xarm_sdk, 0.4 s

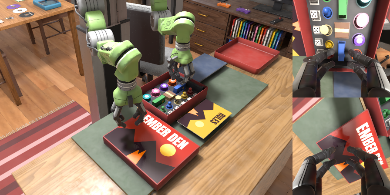R 474 -326 927, 0 0 -100, 51 86 1, 29, tips 18 -23 147, 18 23 147, -18 22 147, -18 -22 146. L 410 34 897, 3 0 -100, -100 1 -3, 33, tips 18 25 146, 18 -25 147, -18 -24 147, -18 24 147. Base. Camera 969 -731 1546, -55 54 -63, 70 71 0
right.set_servo_cartesian([473.9, -326.2, 927.2, 179.7, 0.0, 149.6])
right.set_gripper_position(196)
right.move_thumb(18.4, -22.5, 146.8)
right.move_index(18.4, 22.5, 146.8)
right.move_middle(-18.4, 21.8, 146.8)
right.move_ring(-18.4, -22.1, 146.3)
left.set_servo_cartesian([410.3, 33.9, 897.2, -178.0, -0.1, -90.3])
left.set_gripper_position(225)
left.move_thumb(18.5, 24.6, 146.4)
left.move_index(18.4, -24.7, 146.5)
left.move_middle(-18.4, -24.5, 146.7)
left.move_ring(-18.4, 24.5, 146.8)
base.move(0.0, 0.0, 0.0)

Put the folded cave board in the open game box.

right.set_servo_cartesian([474.2, -326.3, 927.1, 179.7, 0.0, 149.6])
right.set_gripper_position(198)
right.move_thumb(18.4, -22.7, 146.9)
right.move_index(18.4, 23.1, 146.4)
right.move_middle(-18.4, 21.5, 146.7)
right.move_ring(-18.4, -22.2, 146.3)
left.set_servo_cartesian([410.4, 33.7, 900.8, -178.8, 0.0, -90.4])
left.set_gripper_position(226)
left.move_thumb(18.5, 24.2, 146.3)
left.move_index(18.4, -24.1, 146.4)
left.move_middle(-18.4, -24.4, 146.8)
left.move_ring(-18.4, 24.7, 146.8)
base.move(0.1, 0.0, 0.0)
